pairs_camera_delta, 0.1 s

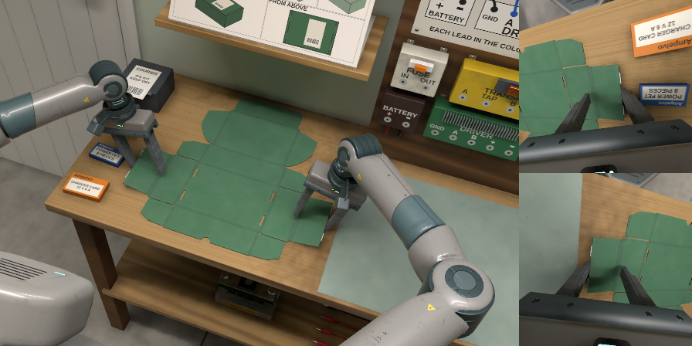R 126 102 1320, -27 54 79, -90 -43 -1, 70. L -277 -21 1394, 17 68 71, -93 -13 35, 71. Base. Camera 1869, 5 -63 -78

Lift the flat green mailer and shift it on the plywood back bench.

R: position x=-7 y=-14 z=-14 rotation rx=+1.8 ry=-3.9 rz=+3.3 grip=-1 | L: position x=+9 y=-10 z=-17 rotation rx=-1.9 ry=+3.9 rz=-3.3 grip=-1 | base forward=+0 left=+0 turn_left=+0.0
